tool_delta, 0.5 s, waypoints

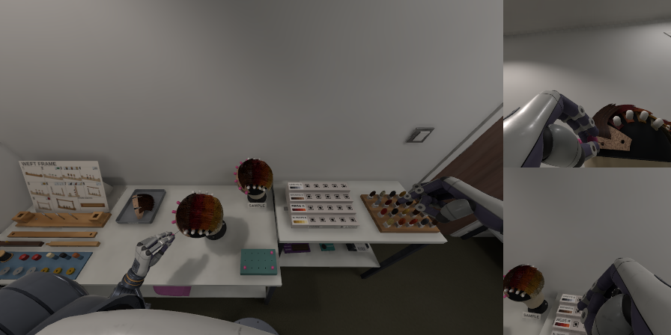R 366 336 231, -57 76 32, 18 -27 95, 0, tips 21 44 81, 18 48 125, 6 44 75, -10 40 66, -22 39 59. L -299 615 262, 59 10 80, -3 99 -11, 3, tips 15 -36 125, 24 -55 125, 6 -54 126, -10 -43 56, -22 -42 51. Base. Head 13 44. Camera 857, 0 70 72, 100 0 0

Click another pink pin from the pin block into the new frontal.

R500500500t500500500i500500500m500500500r500500500l500500500 L500500512500500500497t499491497i499503499m500506497r500500500l501501501
